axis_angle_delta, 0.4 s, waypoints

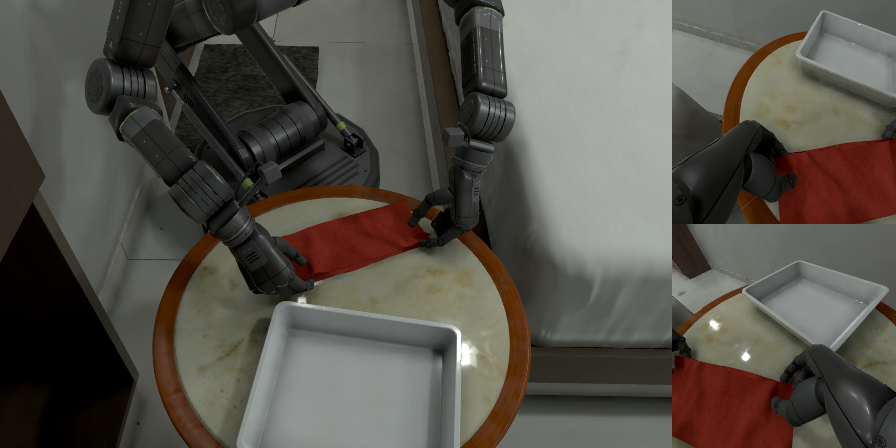R 492 -356 535, 4 63 -78, 89 -38 -26, 12, tips 15 27 124, 15 67 125, 7 42 72, -10 41 63, -21 39 58. L 568 -152 535, -49 -46 -74, -87 21 45, 12, tips 15 -27 124, 16 -65 125, 6 -43 72, -10 -40 64, -21 -39 56. Camera 931 -711 1274, -48 47 -74, 69 72 0

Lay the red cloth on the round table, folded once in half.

right position: 0.3 -0.1 0.3; rotation: 0.09 0.99 -0.06 0.1; gripper: 1.5; thumb: 0.0 -0.2 0.0; index: 0.0 0.0 0.0; middle: 0.0 0.1 0.2; ring: 0.0 0.0 0.3; little: 0.0 -0.1 0.1
left position: 0.4 -0.1 0.3; rotation: 0.79 0.61 -0.06 0.1; gripper: 1.5; thumb: 0.0 0.2 0.0; index: -0.1 -0.3 0.0; middle: 0.0 -0.1 0.2; ring: 0.0 0.0 0.2; little: 0.0 0.0 0.2
